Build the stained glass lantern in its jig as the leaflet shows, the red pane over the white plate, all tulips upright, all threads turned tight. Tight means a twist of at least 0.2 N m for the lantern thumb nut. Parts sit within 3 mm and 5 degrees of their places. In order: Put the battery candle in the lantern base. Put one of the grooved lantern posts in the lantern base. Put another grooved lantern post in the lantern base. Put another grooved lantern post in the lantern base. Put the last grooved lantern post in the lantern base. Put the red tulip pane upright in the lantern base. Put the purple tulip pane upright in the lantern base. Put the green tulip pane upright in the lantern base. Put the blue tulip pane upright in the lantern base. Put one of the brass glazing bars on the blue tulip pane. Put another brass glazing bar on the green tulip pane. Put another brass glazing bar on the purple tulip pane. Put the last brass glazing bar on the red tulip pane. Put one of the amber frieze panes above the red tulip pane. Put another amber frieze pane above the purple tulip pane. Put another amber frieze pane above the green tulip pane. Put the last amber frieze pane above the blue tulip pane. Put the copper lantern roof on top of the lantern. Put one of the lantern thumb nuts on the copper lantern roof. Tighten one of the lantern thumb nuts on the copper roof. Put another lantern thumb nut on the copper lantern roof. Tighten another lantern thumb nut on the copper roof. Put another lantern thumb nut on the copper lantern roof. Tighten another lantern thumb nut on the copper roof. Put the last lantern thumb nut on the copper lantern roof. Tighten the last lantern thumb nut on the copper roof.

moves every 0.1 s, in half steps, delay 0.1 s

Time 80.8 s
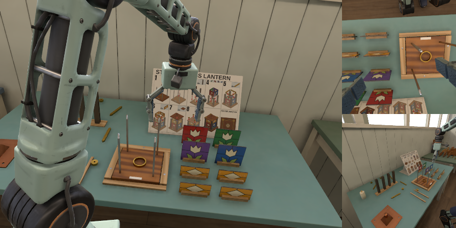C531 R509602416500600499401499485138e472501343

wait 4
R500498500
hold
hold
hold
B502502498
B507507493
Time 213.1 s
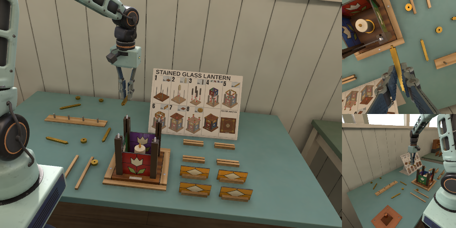C531 R465604457499600501401499515011e414502394

R536498407498490501500
R532500415498492501500
R528502433497494499500
R518502454497496499500
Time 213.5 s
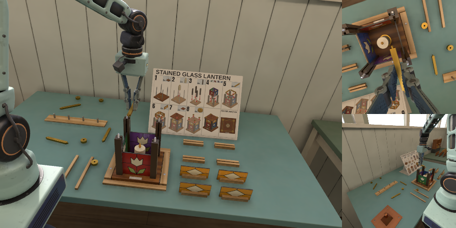C531 R473604438499600501400499509011e415499383

R511500471500498500500
R506500487500498500500
hold
hold
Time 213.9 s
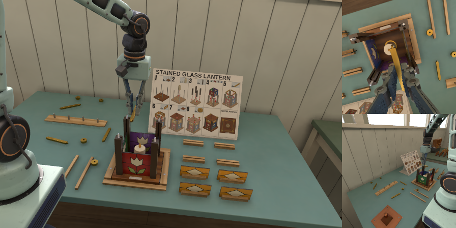C531 R475604432499600501400499507011e415498379

hold
R509500495
R522502490
R543506483
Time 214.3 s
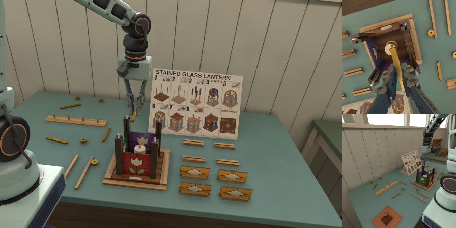C531 R477604432499600500400499507011e415498380

R558508478
R566510475
R565512473499500498500
R552516478
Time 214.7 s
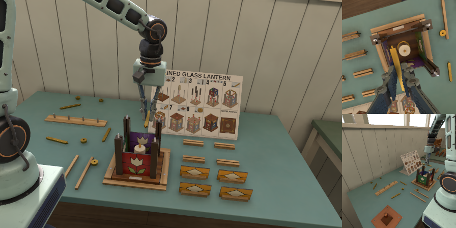C531 R489606427498600500400498507011e420500385

R537518485
R520522491
R508524497
R500520500
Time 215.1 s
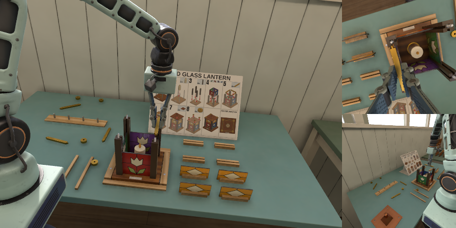C531 R496611424499600500400499507011e425502390

R498514501
hold
hold
hold
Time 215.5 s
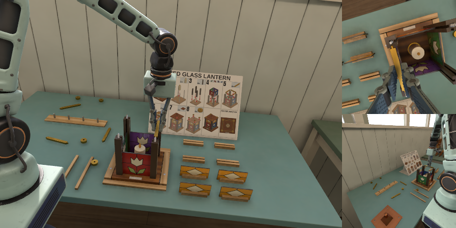C531 R496613424499600500400499507011e425503392

R500500500
hold
R500504500
R500506500
R500506500
R500504500
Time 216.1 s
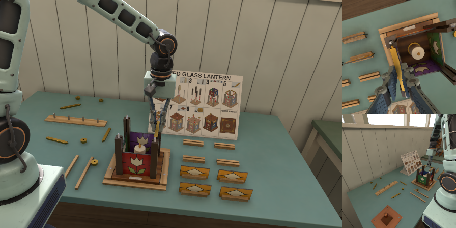C531 R496614424499600500400499507011e425503392

hold
hold
hold
R500508500
R500518500
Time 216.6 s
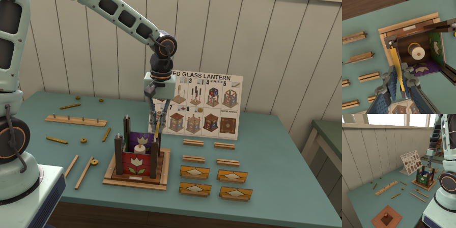C531 R496615424499600500400499507011e426503392

R500534500
R500544500e511512526
R500546500
R501540502
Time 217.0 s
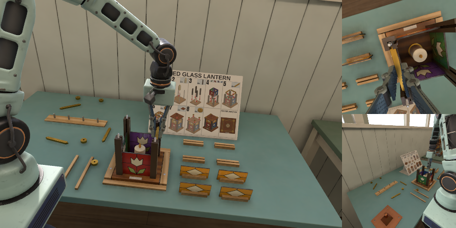C531 R496622424499600500400499507011e428505396

R500530500
R500518500
R500508500
R500504500
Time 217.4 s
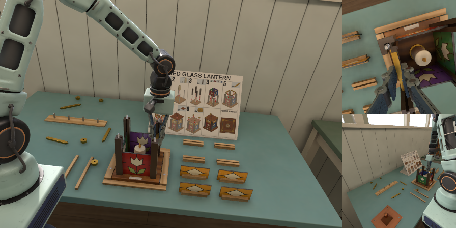C531 R496629424499600500400499507011e430507399

hold
hold
R500502500500498500517
hold
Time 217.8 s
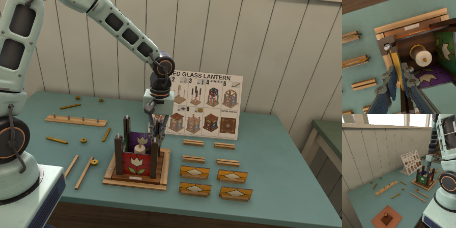C531 R496629424499600500400499506011e430507399

hold
hold
hold
hold
R500490500
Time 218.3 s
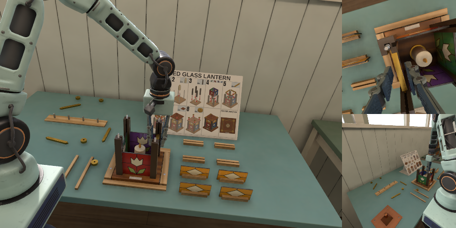C531 R496630424499600500400499506028e430507399

R498480501
R495464504
R490448508
R480434515
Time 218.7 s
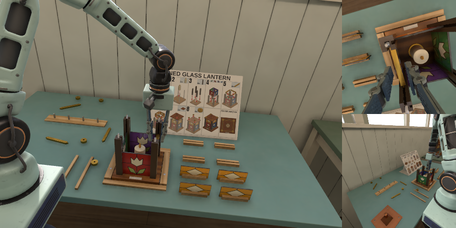C531 R495623425499600500400499506028e428506397

R469426526500502500514
R452430540
R439444551
R430460560
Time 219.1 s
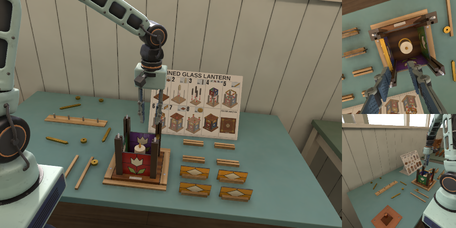C531 R487608431500600500400500507042e421501389

R423474565
R420490568
R420506568
R427528563501502502500
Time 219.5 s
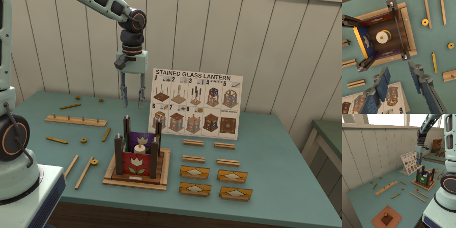C531 R470604446500600500400500507042e415499386

R433546557
R442562552
R446576546
R449588543
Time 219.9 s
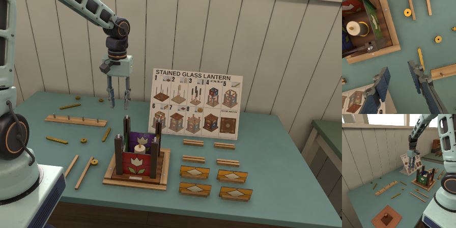C531 R456615458500600500400500508042e412501394

R453588542e484528563
R454586539
R454586539502500499500
R459576533
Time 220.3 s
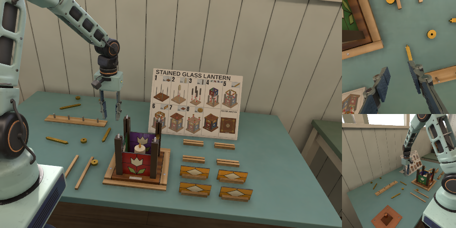C531 R445635467500600499400500508042e409508408

R469560528
R477542519
R486526513
R494512506
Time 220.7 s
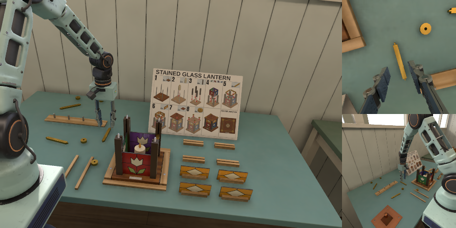C531 R439647472500600500400500508042e407514418

hold
hold
hold
R500506500
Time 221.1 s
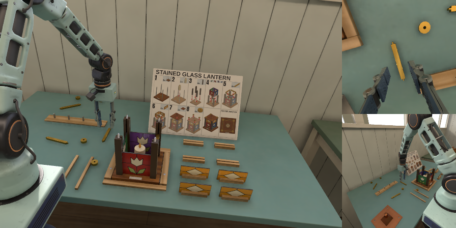C531 R438648473500600500400500508042e407515419

R499516498
R501528497
R501536497
R501538497
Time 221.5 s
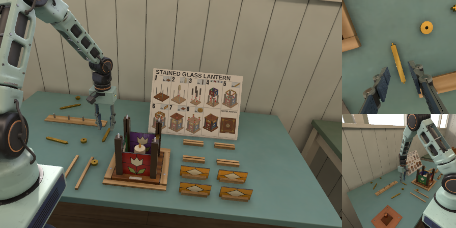C531 R438652472500600500400500508042e408517421

R500534500
R500524500
R500514500
R500506500
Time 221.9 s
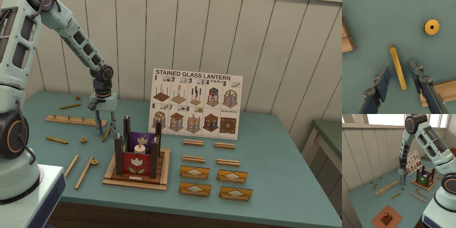C531 R439659472500600500400500508042e409520425

hold
R500500500
R500500500500500500460
R500500500500500500460
R500500500500500500460
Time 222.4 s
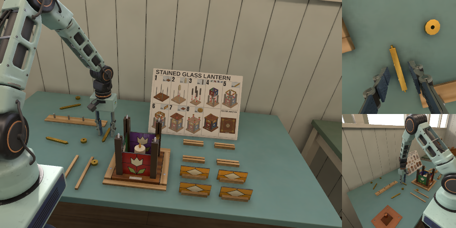C531 R438659472500600500400500508040e410521425

R500500500500500500464
hold
hold
hold
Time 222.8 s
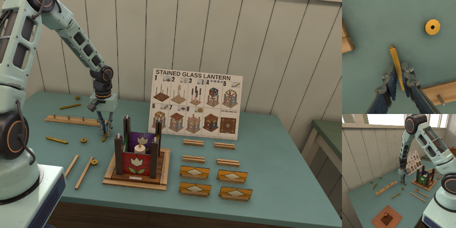C531 R438659472500600500400500508011e410521425

hold
R499490498
R501480496
R502462487
R504446475
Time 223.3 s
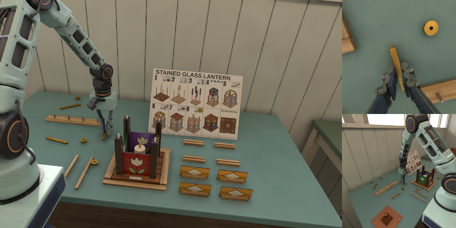C531 R439656471500600500400500508011e409519423

R506430462
R508420449
R510414442
R511412435
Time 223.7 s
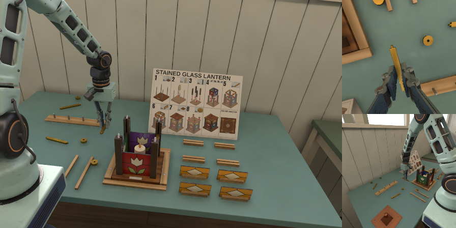C531 R440640462500600501400500508011e408509410

R513414434
R511416435
R511414433498498501500
R511418435
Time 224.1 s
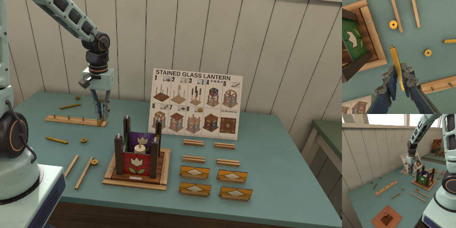C531 R443621448500600501400500507011e409499388

R510426444
R508440455
R507458470
R504474482
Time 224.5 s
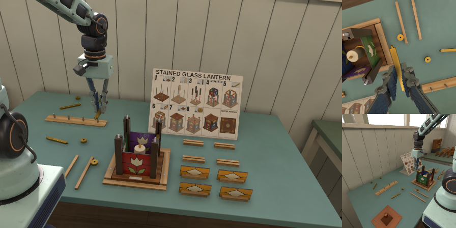C531 R445606436500600501400500507011e411496366

R502488493
R501496497
hold
hold
R509500497
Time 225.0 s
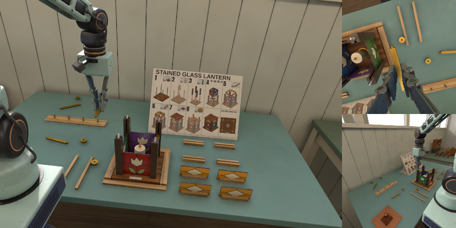C531 R445604435500600500400500507011e411496362

R523504492
R543506483
R557508476
R565510473
